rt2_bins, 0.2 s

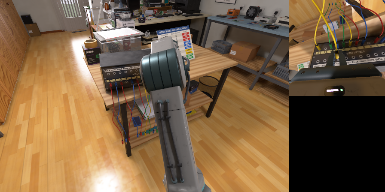R 727 -81 896, 52 4 -85, -3 100 3, 13. Base. Head -11 39. Camera 8 134 1315, 76 -15 -63, -19 -98 0

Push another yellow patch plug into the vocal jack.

0 135 132 118 122 128 134 255 128 128 128 128 128
